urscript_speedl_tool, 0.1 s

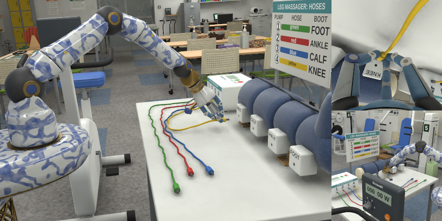R 189 434 1265, 55 83 8, -4 -7 100, 7, tips 0 -24 144, 4 2 146, -5 1 146. Base. Camera 480, -2 30 95, 100 6 0

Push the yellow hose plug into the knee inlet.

speedl(in_tool([-0.014, -0.001, 0.008, -0.06, 0.00, -0.09]), a=5)
rq_move(181)
set_thumb([0.000, 0.000, 0.000])
set_index([0.000, 0.000, 0.000])
set_middle([0.000, 0.000, 0.000])
set_base([0.000, 0.000, 0.00])
